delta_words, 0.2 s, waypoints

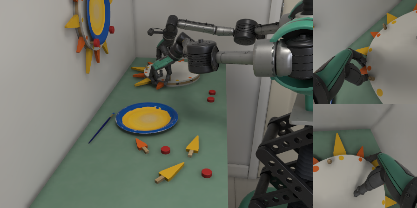R 24 568 1540, 9 98 -17, -39 19 90, 96, tips 15 -12 123, 24 105 125, 7 105 125, -10 40 66, -22 39 60. L 5 582 1333, -2 100 -2, 99 2 -15, 22, tips 7 -27 123, 23 -63 125, 7 -65 125, -10 -43 56, -22 -42 51. Base. Camera 603, -1 46 89, 100 3 0

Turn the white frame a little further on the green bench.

R left 3 away 2 tipnear 1 ccw 1 close 1t500500500i500490503m501495501r500500499l500500499 L right 0 tipaway 0 close 14t501497500i500501499m500501500r501501501l501501501 B500500500
